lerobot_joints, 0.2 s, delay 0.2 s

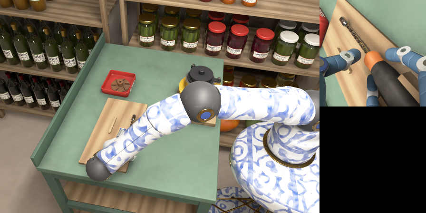R joints -21 69 3 66 -50 78 -40, 596 27 35, -1 -78 -63, 2 63 -78, 40, tips 0 -27 147, 25 14 146, -25 14 146. Torso joints 587. Base. Camera 386 595 879, 10 -67 -73, -98 -18 3
{"j1.pos": -20.9, "j2.pos": 68.7, "j3.pos": 2.7, "j4.pos": 66.2, "j5.pos": -49.6, "j6.pos": 77.8, "j7.pos": -40.5, "grip.pos": 28, "thumb_x.pos": 0.0, "thumb_y.pos": -27.1, "thumb_z.pos": 146.6, "index_x.pos": 25.0, "index_y.pos": 13.7, "index_z.pos": 146.1, "middle_x.pos": -25.1, "middle_y.pos": 14.2, "middle_z.pos": 146.2, "t1.pos": 586.9, "forward.pos": 0.0, "left.pos": 0.0, "turn_left.pos": 0.0}

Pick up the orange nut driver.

{"j1.pos": -21.0, "j2.pos": 69.3, "j3.pos": 2.6, "j4.pos": 65.8, "j5.pos": -49.6, "j6.pos": 77.6, "j7.pos": -40.3, "grip.pos": 19, "thumb_x.pos": 0.0, "thumb_y.pos": -19.1, "thumb_z.pos": 146.6, "index_x.pos": 19.1, "index_y.pos": 11.0, "index_z.pos": 146.9, "middle_x.pos": -19.1, "middle_y.pos": 11.0, "middle_z.pos": 147.1, "t1.pos": 586.8, "forward.pos": 0.1, "left.pos": 0.1, "turn_left.pos": 0.0}
